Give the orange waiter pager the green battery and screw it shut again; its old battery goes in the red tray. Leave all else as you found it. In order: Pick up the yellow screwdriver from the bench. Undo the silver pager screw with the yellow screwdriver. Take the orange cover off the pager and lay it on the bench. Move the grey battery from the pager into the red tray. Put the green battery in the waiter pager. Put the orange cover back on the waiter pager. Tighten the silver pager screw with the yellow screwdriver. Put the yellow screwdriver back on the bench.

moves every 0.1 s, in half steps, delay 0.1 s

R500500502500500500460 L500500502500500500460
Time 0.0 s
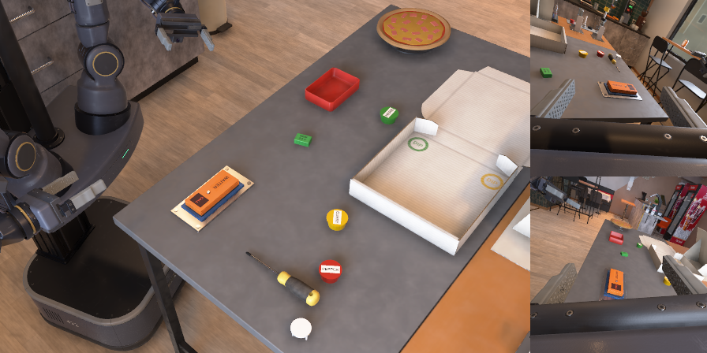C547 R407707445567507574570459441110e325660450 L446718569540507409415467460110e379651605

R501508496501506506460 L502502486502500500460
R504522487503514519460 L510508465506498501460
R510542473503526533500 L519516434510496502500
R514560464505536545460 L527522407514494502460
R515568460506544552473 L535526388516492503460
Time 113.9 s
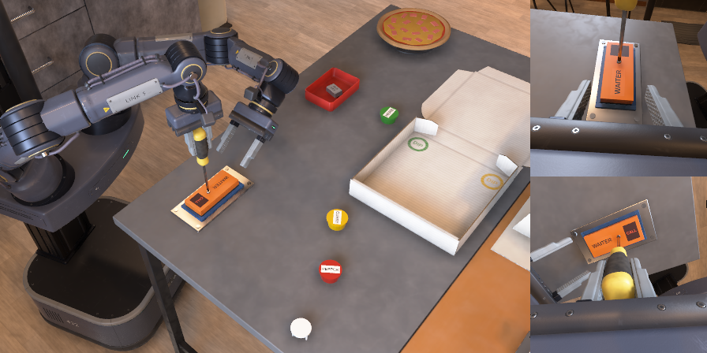C547 R458724480500600499406500467029e386676450 L472748496446557439425500566070e463735595

R498502500500626500500
R498502500500626500500
R496502499500626500500e497488516
R498502500500626500500
R498502502500628500500
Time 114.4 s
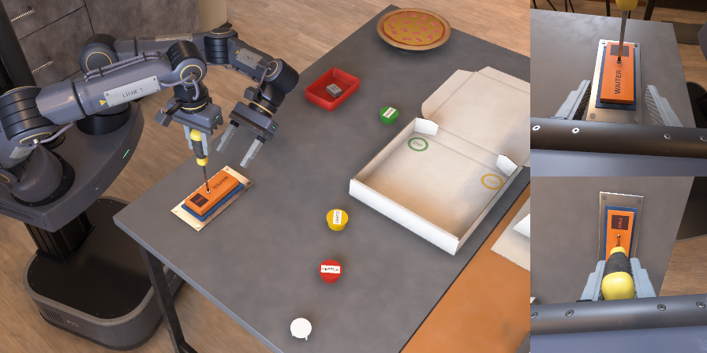C547 R458724480500600500427500569029e384671454 L472748496446557439425500566070e463735595

R498502502500630502500
R498502502500628500500
R496502499500626500500e498490514
R496502499500626500500
R498502500500628500500
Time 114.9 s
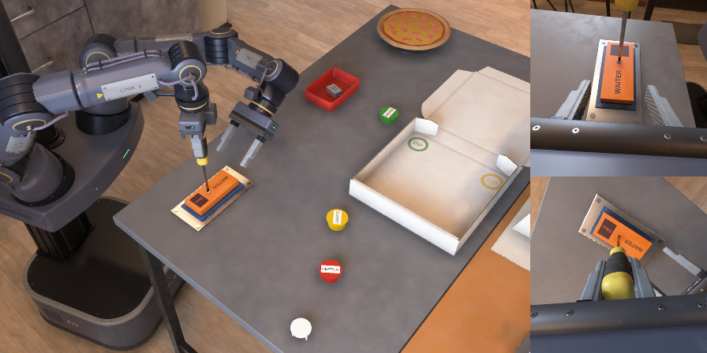C547 R458724480500600500519500598029e383668459 L472748496446557439425500566070e463735595

R498502502500628500500
R498502502500628500500
R498502500500626500500
R498502500502624500500
R498502500500618500500e498492514
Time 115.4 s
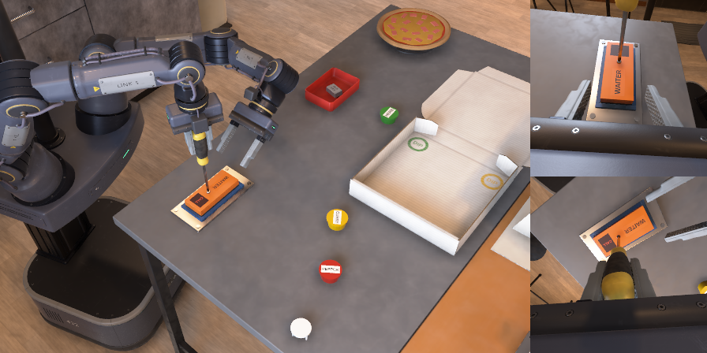C547 R458724480500600501599500516029e381664465 L472748496446557439425500566070e463735595

R498502502500604500500
R498502502500566500500
R498502500500526500500
hold
R496502499
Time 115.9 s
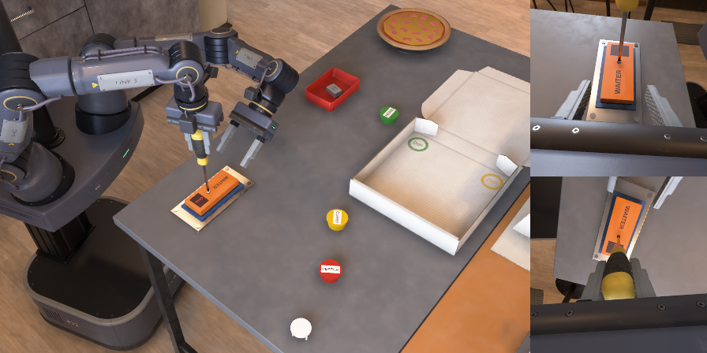C547 R458724480500600500595500468029e380663467 L472748496446557439425500566070e463735595

hold
hold
R498496500500492500500
R498490500500476500500
R498488500500438500500
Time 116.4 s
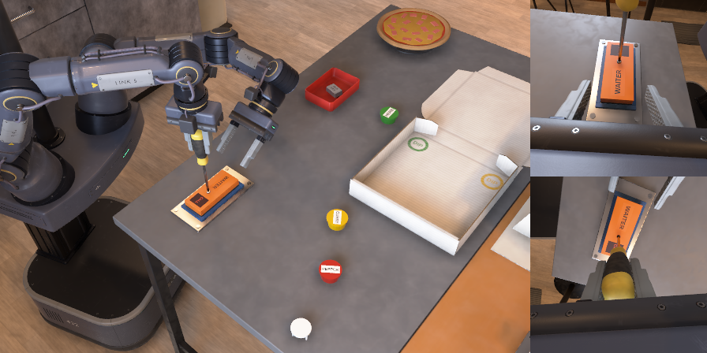C547 R458723480500600500597500474029e380663467 L472748496446557439425500566070e463735595

R498490500500400500500
R498496500500380500500
R496498499500376500500
R496498499500374500500e510518475
R498498500500374500500
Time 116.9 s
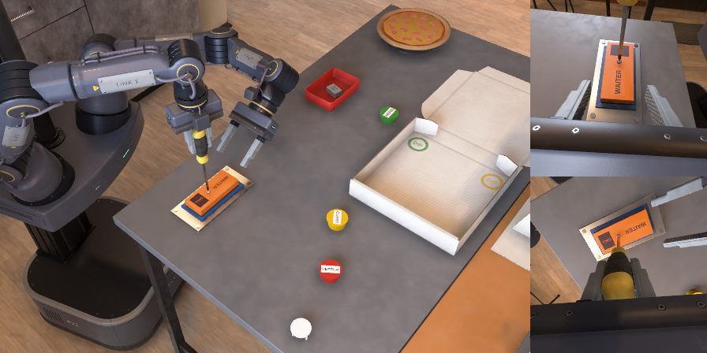C547 R458722480500600500574500567029e381665462 L472748496446557439425500566070e463735595

R498500500500376502500
R498498500500374500500
R498498502500374500500
R498498500500376500500
R498498500500374500500e511520480
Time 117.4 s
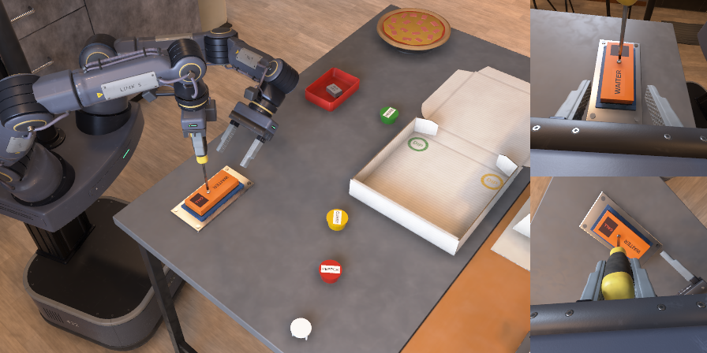C547 R458722480499600500474500596029e383669458 L472748496446557439425500566070e463735595

R498498500500374500500
R496500499500378500500
R498498502500378500500
R498498500500374500500
R498498500500374500500e511520480
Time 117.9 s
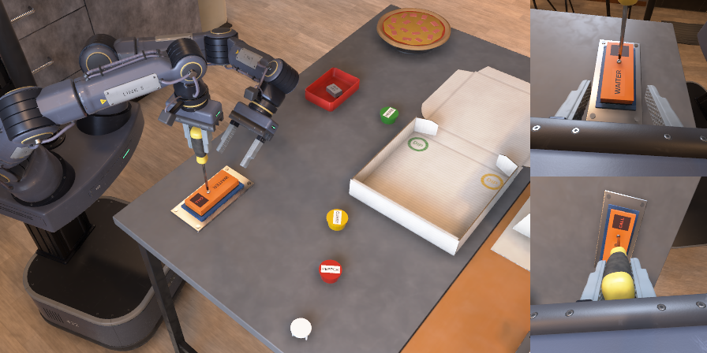C547 R458722480500600499402500520029e385673453 L472748496446557439425500566070e463735595

R498500500500374500500
R498500500500374500500
R498498502500374500500
R498498502500380498500e511524482
R498500500500390498500
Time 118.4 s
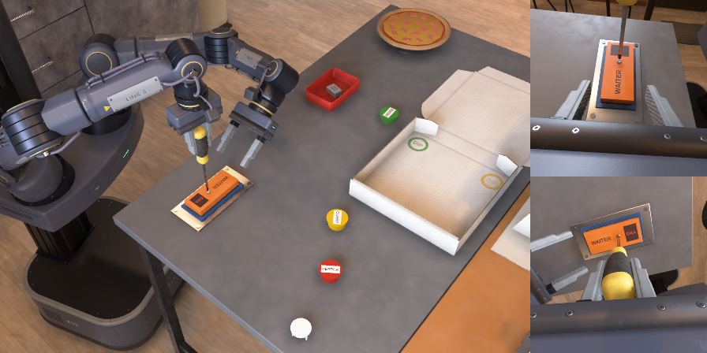C547 R458722480501600499437500422029e387677449 L472748496446557439425500566070e463735595

R498504500500410500500
R498506500500446500500
R498510502500488500500
R498508500500546500500
R498504500500594500500
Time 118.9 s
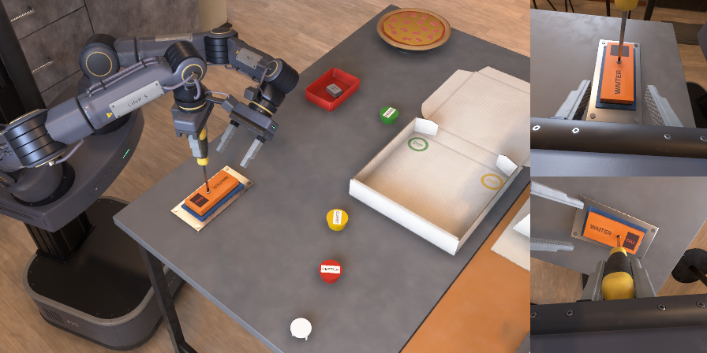C547 R458724480501600500463500407029e388679447 L472748496446557439425500566070e463735595

R498502500500618500500
R498502500500626500500e496486513
R498502500500628500500
R498502500500628500500
R498502500500628500500
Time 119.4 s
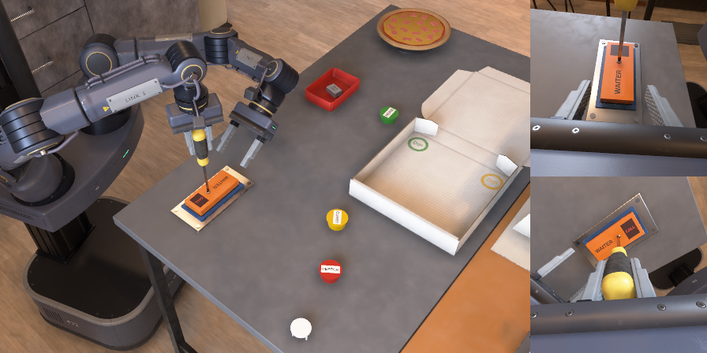C547 R458724480500600500401500488029e386675451 L472748496446557439425500566070e463735595

R498502502498628500500
R498502500500628500500e497488516
R498502500500630500500
R496502499500626500500
R496502501500626500500
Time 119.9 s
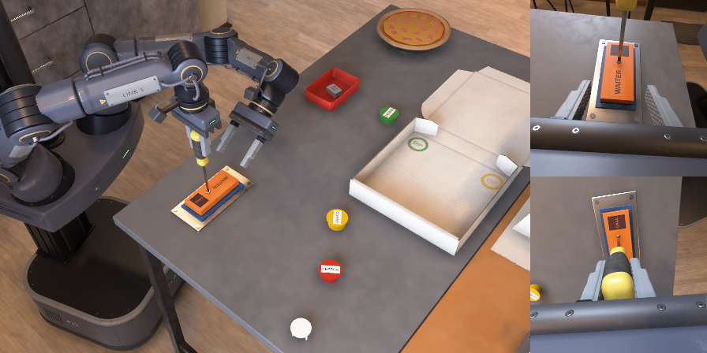C547 R458724480500600500445500584029e384670456 L472748496446557439425500566070e463735595

R498502500500626500500
R498502500500628502500e499492516
R498502500500628500500
R498502500500628500500
R498502500500626500500
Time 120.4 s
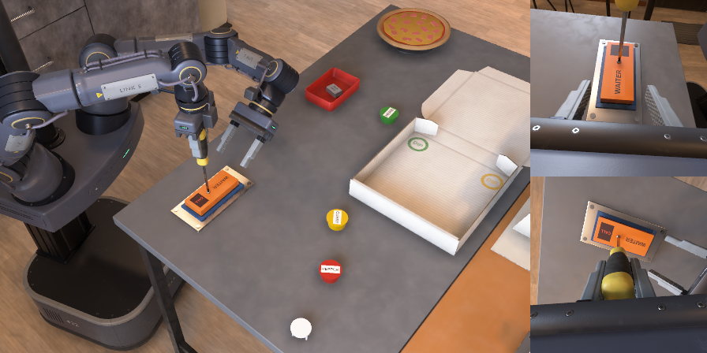C547 R458724480500600501550500587029e382667460 L472748496446557439425500566070e463735595

R498502502500628500500
R498502502500630500500
R498502500500626500500
R498502500500620500500e498494514
R498502500500606500500
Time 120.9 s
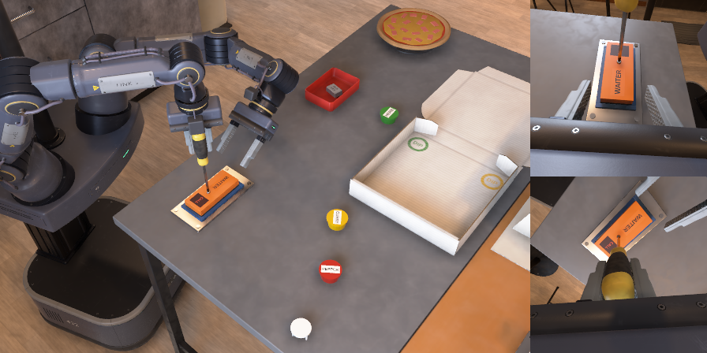C547 R458724480500600501600500497029e381664466 L472748496446557439425500566070e463735595

R498502500500568500500
hold
R496502499500506500500
hold
hold
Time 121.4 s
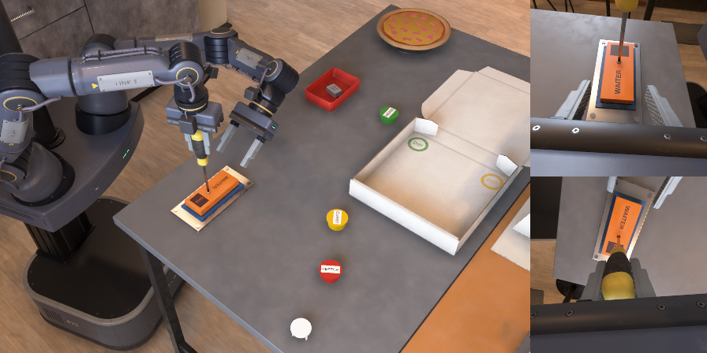C547 R458724480501600501595500467029e380663467 L472748496446557439425500566070e463735595

R498496500500492500500
R498490502500474500500
R498488502500436500500
R498490500500400500500
R498496498500382500500
